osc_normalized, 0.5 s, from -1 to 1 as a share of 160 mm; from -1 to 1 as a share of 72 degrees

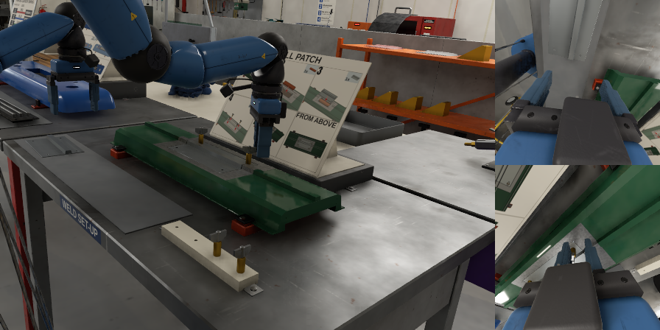R 600 -166 98, 0 0 -100, -49 -87 0, 28. L 338 279 127, 0 0 -100, 100 2 0, 94. Base. Camera -80 -893 399, 63 71 -32, 76 -64 7

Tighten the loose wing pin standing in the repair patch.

[-0.222, 0.009, -0.003, 0.001, 0.001, 0.200, 0.41, 0.000, 0.000, 0.000, 0.000, 0.000, 0.000, -1.00, 0.000, 0.000, 0.000]
